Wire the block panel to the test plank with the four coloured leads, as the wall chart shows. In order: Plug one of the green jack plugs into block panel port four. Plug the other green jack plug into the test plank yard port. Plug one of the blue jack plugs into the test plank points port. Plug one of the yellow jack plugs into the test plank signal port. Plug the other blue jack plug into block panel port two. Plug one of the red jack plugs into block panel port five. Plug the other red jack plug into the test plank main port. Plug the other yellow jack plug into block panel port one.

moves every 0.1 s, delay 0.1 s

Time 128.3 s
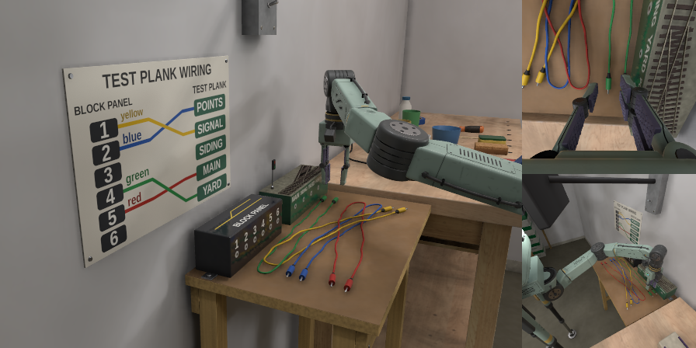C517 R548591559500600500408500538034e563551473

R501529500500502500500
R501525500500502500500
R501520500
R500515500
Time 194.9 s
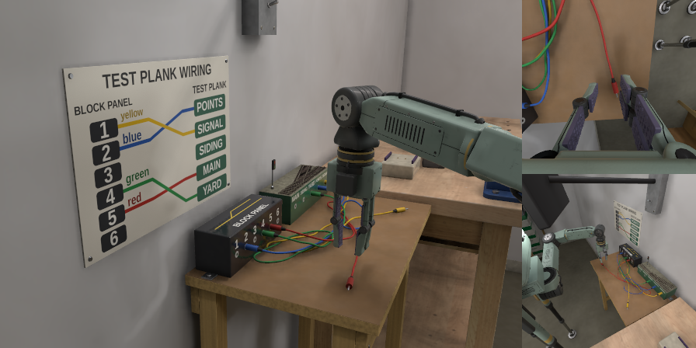C517 R541590456500600501587500451034e595543384

R502501498500498500500
hold
hold
R498508498500494499486
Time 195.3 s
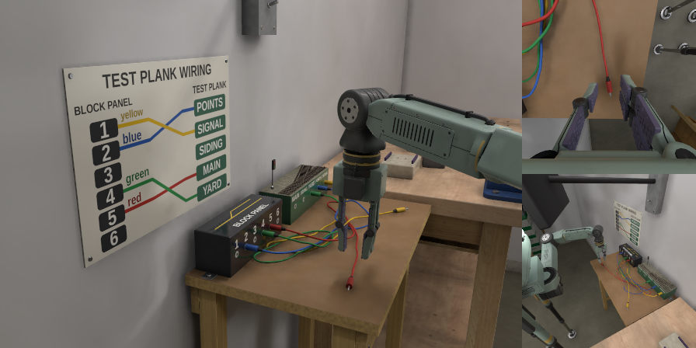C517 R543590454500600501590501457034e597543383

R496518495500488499500
R496526495500488500500e501505497
R498530497499491500500e501506496
R499526499
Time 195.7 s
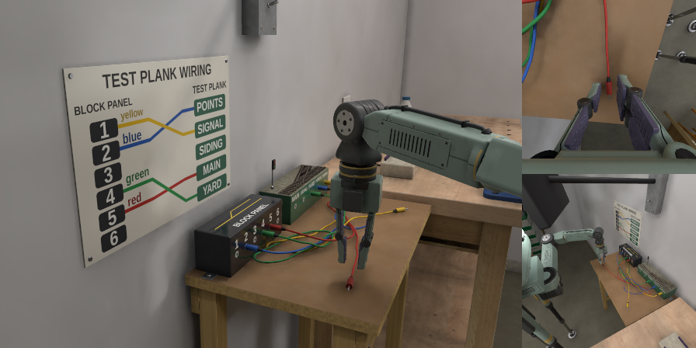C517 R541597453501600501595500468021e597544382

R500519500500498500500
R500510500
hold
hold
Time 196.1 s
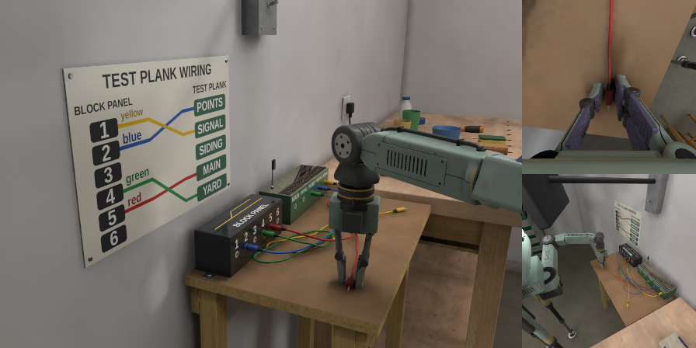C517 R541605453501600500596499473020e597547382

R500500500500501500480
hold
hold
hold
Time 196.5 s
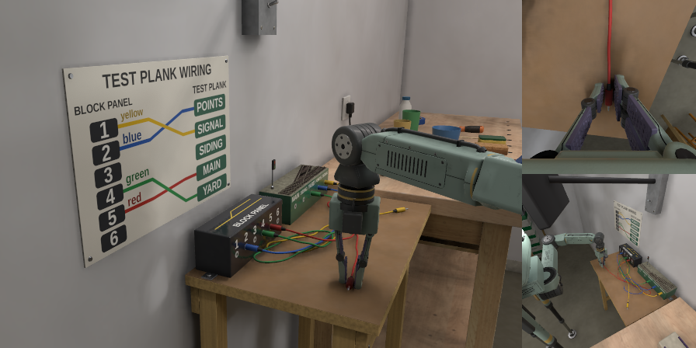C517 R541605453500600500596500472013e597547381

hold
hold
hold
hold
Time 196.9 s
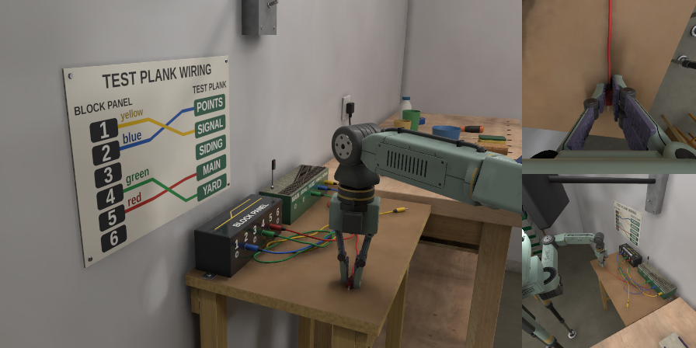C517 R541605453500600500596500472011e597547381

hold
hold
R500488500500504500500
R500475501500510500500
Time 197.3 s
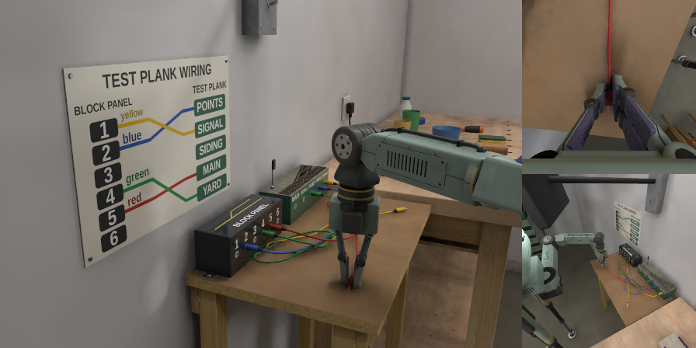C517 R541605453501600500596499472010e597547381

R500464506500518500500
R500461513500524500500e493487511
R500468525500528500500e485489517
R500479535500530500500e478494522
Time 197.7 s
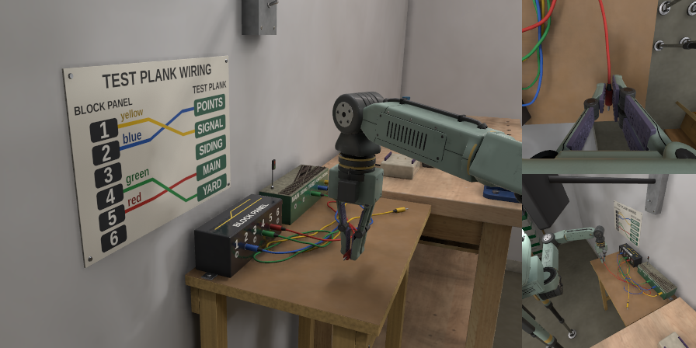C517 R541590456500600500585500447010e595543384

R501488542500532500500e473499526
R502491545500533500500e472501528
R504494547500533500500e472502530
R505496547501532500500e473504532
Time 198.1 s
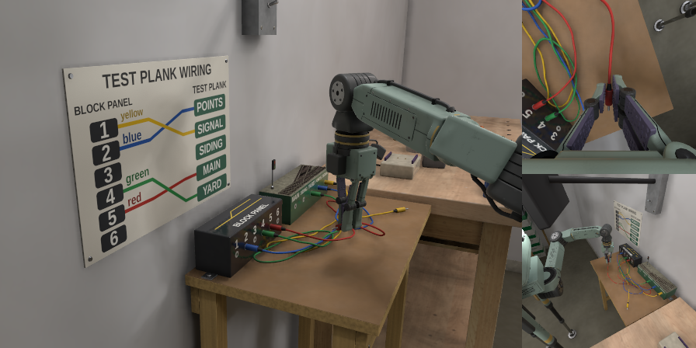C517 R542585474500600500552500415010e585542394

R506499548501532500500e475504533
R506501550501532500500
R503504552500532501500
R498506553500532501500
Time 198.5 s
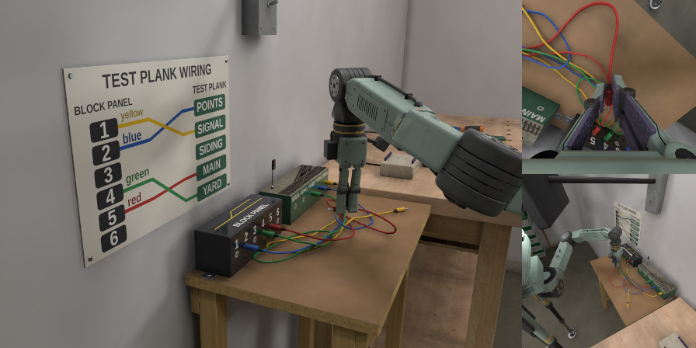C517 R544585494501600500508500400010e574543409

R489508552501529500500e479507547
R480511550501527500500
R474514541501521501500
R474518533501516501500
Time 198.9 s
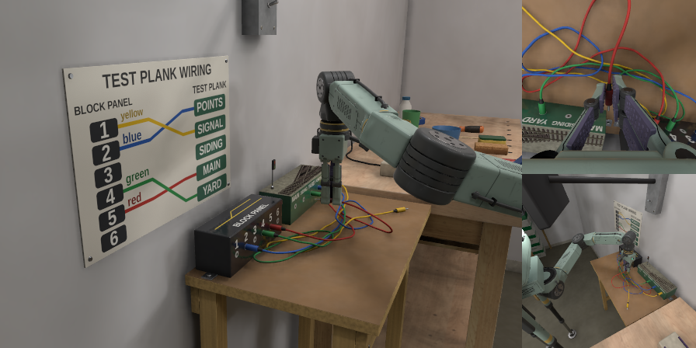C517 R538588515501600500467500406010e565547428

R481519519501508501500
R488520509
R494513502
hold
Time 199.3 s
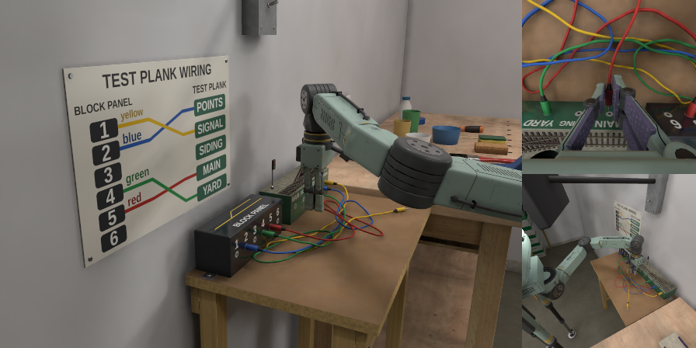C517 R531596523500600500457500410010e561552439

R500500499
hold
hold
R497499501e500496504
R494499502e500495506
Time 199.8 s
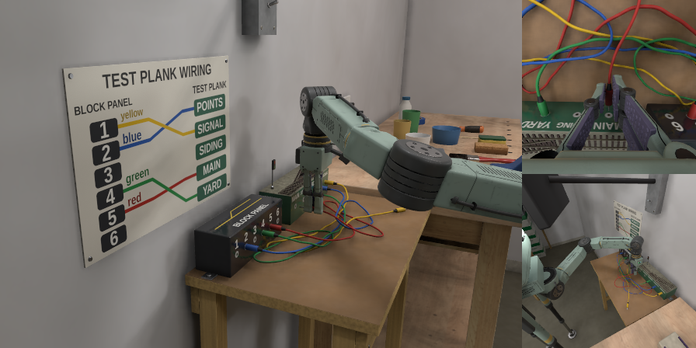C517 R531597522500600501458501409010e561553438

R493499503
R494500503
R492500503
R491500504
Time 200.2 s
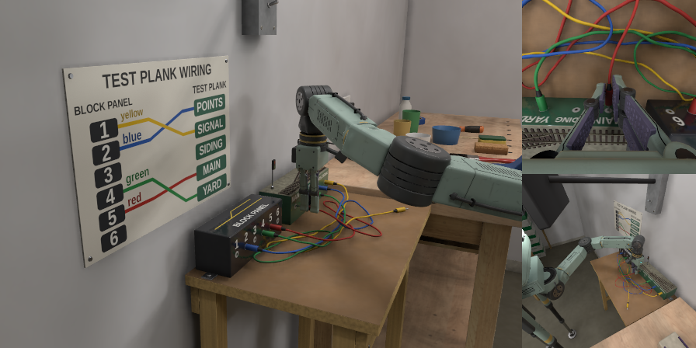C517 R529596523500600500458501409010e561552440

R488500506500500502500
R487501506501499503500
R488501505
hold
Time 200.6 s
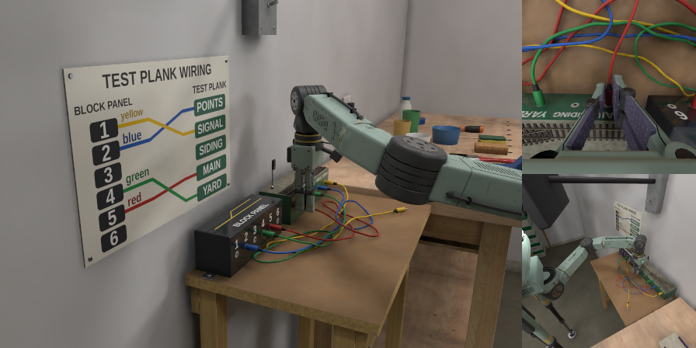C517 R526597525501600500458500409010e561553443

R497500501501500502500
R501499499500500501500
R501499499500500500500
R501499499
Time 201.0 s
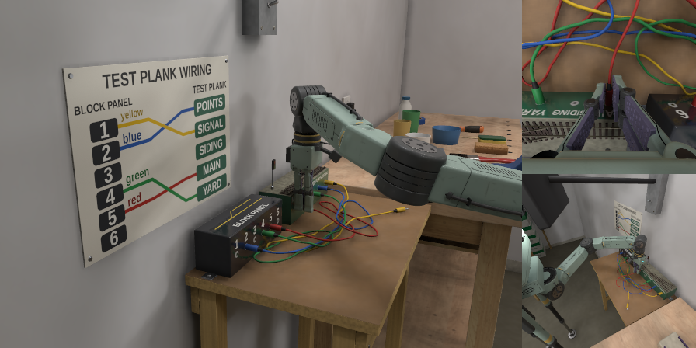C517 R526597525500600500458500409010e560553443

hold
hold
R501499499500500500512
hold
hold
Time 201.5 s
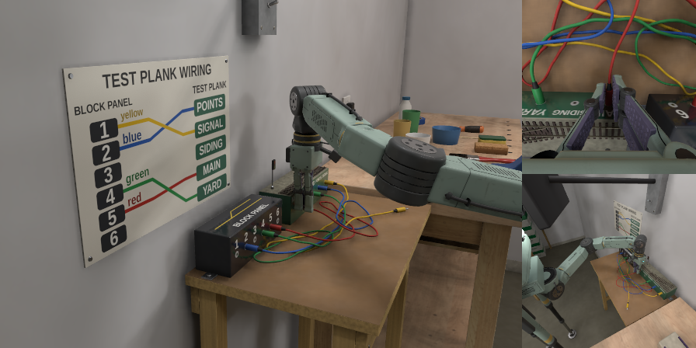C517 R526597525500600500458500409011e560553443

hold
hold
hold
R503494500500501500512
R507482500500504500500
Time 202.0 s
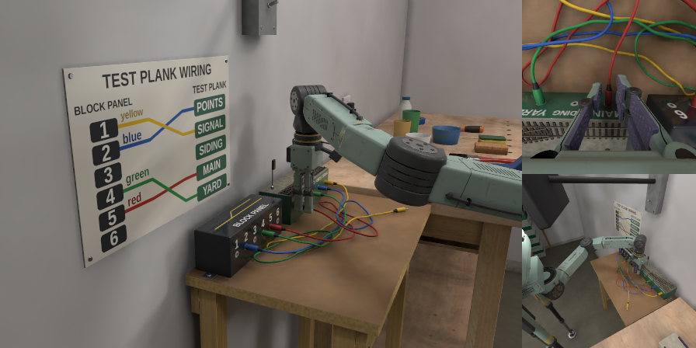C517 R526596525500600500458500409023e560553443

R515477502500512500500e503487501
R524482506500523500500e503490500
R531490508500530500500e501496500
R534493510500533500500e500500501
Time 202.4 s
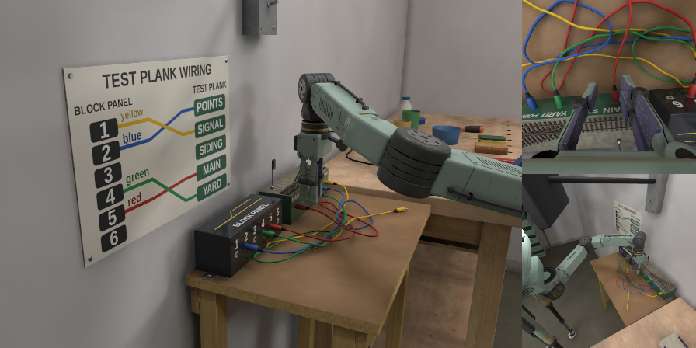C517 R532589526500600500443500418035e561549443

R534494510500534500500e499502503
R534494510500534500500e502493503
R533496509500533499500e504486502
R534497509500533499500e502492504
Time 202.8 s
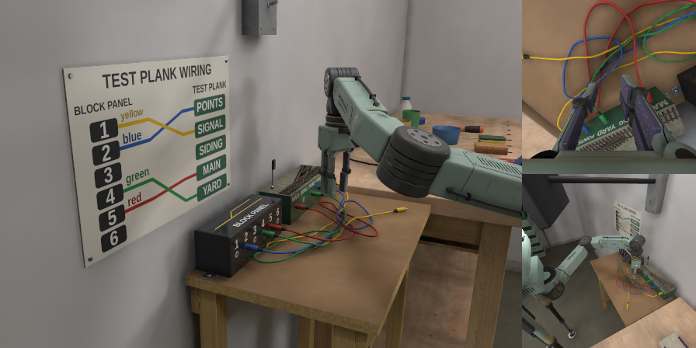C517 R546587530500600500411500454035e562548443

R535499510500534499500e499501507
R534500510500534500500e498505509
R534502509500534500500e498506510
R535503509500534500500e497508511
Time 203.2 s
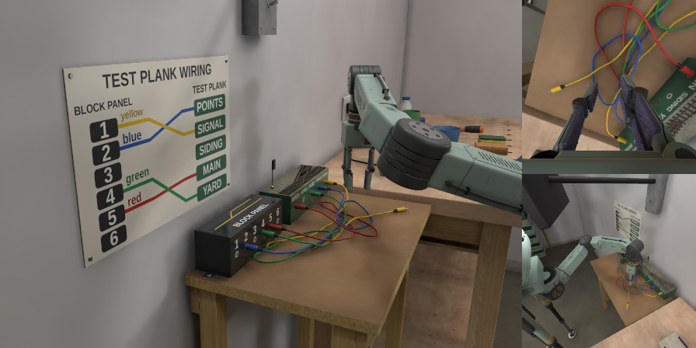C517 R560586534500600500400500500035e562546446

R534505509500533499500e500499510
R535507509500533499500e502492509
R533507509500532500500e501496511
R530506508500529500500e499504513
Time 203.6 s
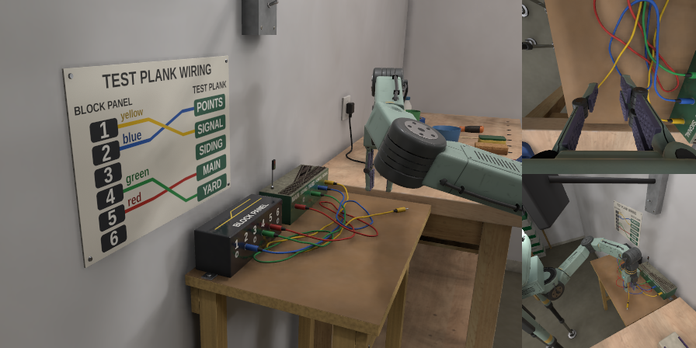C517 R575588537500600500412500547035e562546450

R524506506500523499500e498508512
R516504504500516499500e499505509
R509501503500509500500
hold
